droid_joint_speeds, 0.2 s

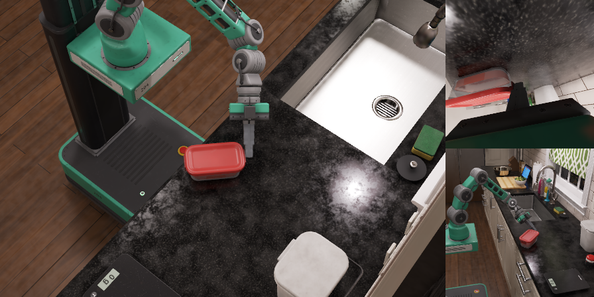R joints -21 20 17 104 51 10 48, 611 -71 974, 51 -63 -59, 77 63 0, 0. Torso joints 528. Camera 1107 -859 2531, -31 41 -86, 78 62 2

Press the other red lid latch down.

[-0.02, -0.12, -0.08, -0.02, 0.05, 0.15, -0.17, 1.00, 0.000]
